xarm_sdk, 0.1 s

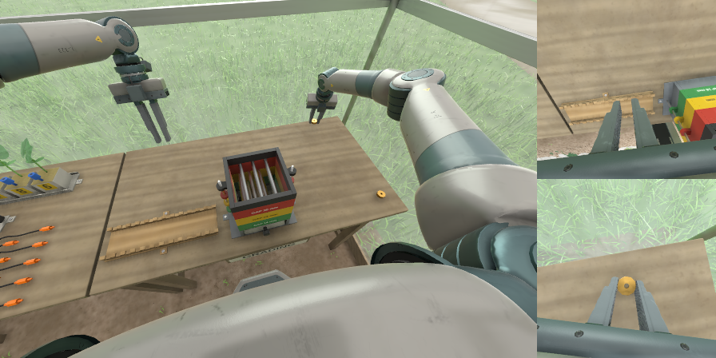R 831 -449 54, 28 -9 -96, -32 -95 0, 30. L 641 206 251, -34 0 -94, 0 -100 0, 19. Base. Camera 128 -19 657, 55 -14 -82, -25 -97 0
right.set_servo_cartesian([830.8, -448.9, 54.2, -179.8, -17.2, -18.7])
right.set_gripper_position(197)
left.set_servo_cartesian([641.2, 205.8, 250.7, -180.0, 20.0, 0.2])
left.set_gripper_position(124)
base.move(0.0, 0.0, 0.0)

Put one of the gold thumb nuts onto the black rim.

right.set_servo_cartesian([793.9, -400.4, 88.9, -179.8, -16.9, -25.0])
right.set_gripper_position(0)
left.set_servo_cartesian([641.1, 206.1, 250.8, -180.0, 20.0, 0.2])
base.move(-0.1, -0.1, 0.0)
